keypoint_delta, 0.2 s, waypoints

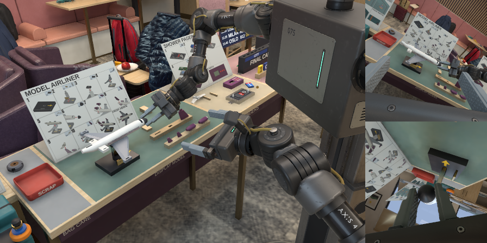R -171 670 1125, -79 48 -38, 61 56 -56, 27. L 29 441 688, -74 19 65, 59 -30 75, 110. Base. Camera 787, -2 52 86, 100 3 0

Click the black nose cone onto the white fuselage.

R500499500491492509511510492 L500500500
